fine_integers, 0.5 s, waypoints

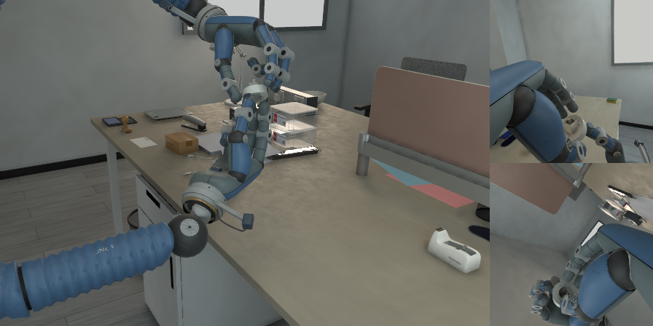R 776 351 385, 7 40 91, 17 90 -41, 29, tips 27 48 198, 42 102 200, 11 102 199, -18 64 106. L 772 371 430, 29 -56 -78, -90 10 -42, 64, tips 26 -30 198, 42 -120 200, 11 -119 199, -19 -65 107. Camera 968 -557 625, -21 91 -37, 97 23 2
77556,35058,38517,-4212,314,-1880,2857,2667,4778,19775,4150,10202,19996,1061,10247,19946,-1836,6438,10636,77203,37097,42999,17657,-22422,9926,6380,2601,-2985,19773,4174,-11958,19956,1132,-11950,19913,-1852,-6480,10653

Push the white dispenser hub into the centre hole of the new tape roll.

77480,35056,38570,-4214,304,-1887,2838,2649,4790,19776,4144,10190,19997,1074,10168,19873,-1835,6439,10650,77238,36869,42739,17642,-22459,9904,6393,2612,-2956,19774,4170,-11963,19953,1128,-11954,19909,-1852,-6419,10620
